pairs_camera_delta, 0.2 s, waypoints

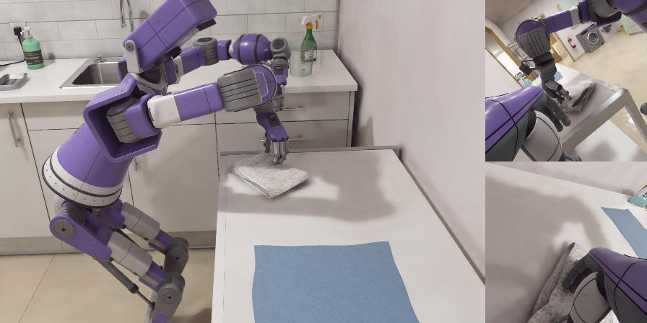R 96 -22 1520, -11 81 58, 55 53 -64, 45, tips 15 17 124, 21 77 125, 4 77 125, -13 78 122. L 109 -193 1716, 0 98 20, 13 -20 97, 45, tips 15 -17 124, 21 -77 125, 4 -77 125, -12 -77 121. Camera 712, -3 -89 -45

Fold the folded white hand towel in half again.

R: position x=-9 y=-2 z=+17 rotation rx=-0.1 ry=+0.1 rz=-0.2 grip=+1 thumb thumb_x=+0 thumb_y=+0 thumb_z=+0 middle middle_x=+0 middle_y=+0 middle_z=+0 | L: position x=+0 y=-1 z=+0 grip=+1 thumb thumb_x=+0 thumb_y=+0 thumb_z=+0 index index_x=+0 index_y=+0 index_z=+0 middle middle_x=+0 middle_y=+0 middle_z=+0
